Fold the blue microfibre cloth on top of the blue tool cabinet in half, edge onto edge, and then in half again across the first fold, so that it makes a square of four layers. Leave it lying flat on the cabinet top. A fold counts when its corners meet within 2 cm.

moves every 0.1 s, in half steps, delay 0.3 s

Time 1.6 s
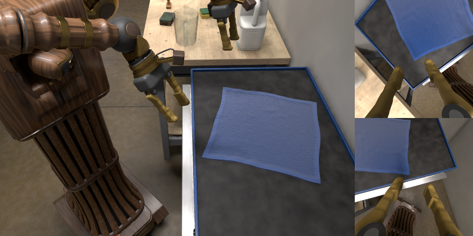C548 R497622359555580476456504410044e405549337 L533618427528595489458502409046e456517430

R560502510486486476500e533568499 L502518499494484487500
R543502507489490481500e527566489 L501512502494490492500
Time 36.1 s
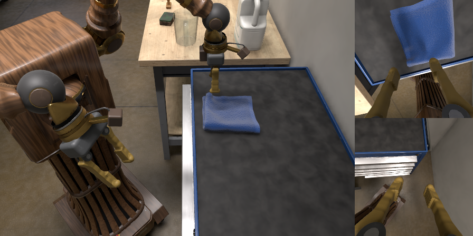C548 R464623318546587484468499405045e364572306 L520637413505600499493499400065e448545427

L497442567503520501500e510504501
L496460548500514500500e514510478
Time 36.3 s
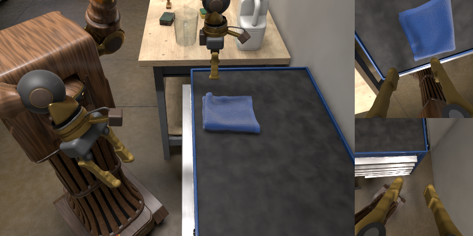C548 R464623318546587484468499405045e364572306 L520629419505600499487499401068e446543433

L496480527500508500500
L499492513
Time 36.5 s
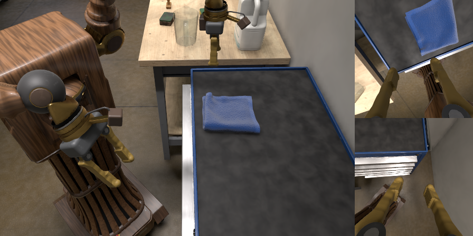C548 R464623318546587484468499405045e364573306 L520623426505600499480500402068e443542436

L499498506
hold
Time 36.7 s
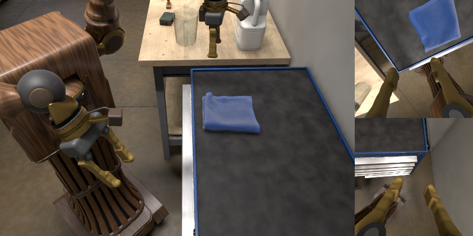C548 R464623318546587484468499405045e364572306 L520621429505600498477499403068e442541436

hold
hold
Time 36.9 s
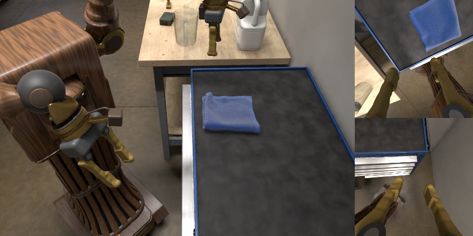C548 R464623318546587484468499405045e364572306 L521621429505600498476500403068e442541436

hold
hold
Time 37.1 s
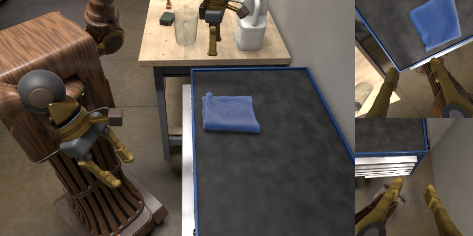C548 R464623318546587484468499405045e364572306 L520621429505600499477500403068e442541436

hold
hold
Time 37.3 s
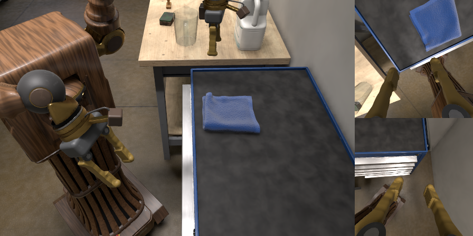C548 R464623318546587484468499405045e364572306 L520621429505600499477500403068e442541436

hold
hold
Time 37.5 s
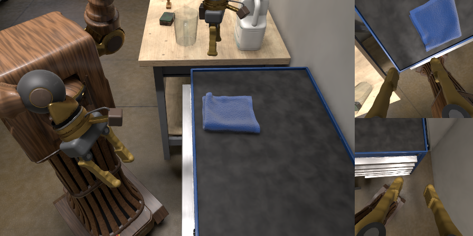C548 R464623318546587484468499405045e364572306 L520621429505600499477500403068e442542436

hold
hold
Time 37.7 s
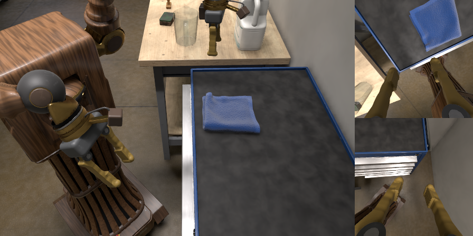C548 R464623318546587484468499405045e364572306 L520621429505600499477500403068e442542436

done
